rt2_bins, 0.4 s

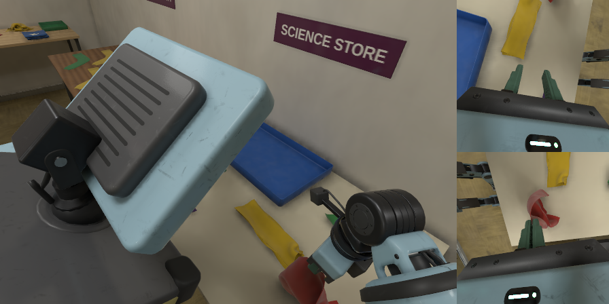R 433 -238 235, 1 24 -97, 100 0 1, 2. L 508 165 156, -1 -60 -80, -100 2 0, 39. Base. Camera 125 -311 714, 53 58 -62, 75 -66 2

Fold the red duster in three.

0 128 137 178 152 128 128 248 110 127 136 77 130 130 164 128 128 128
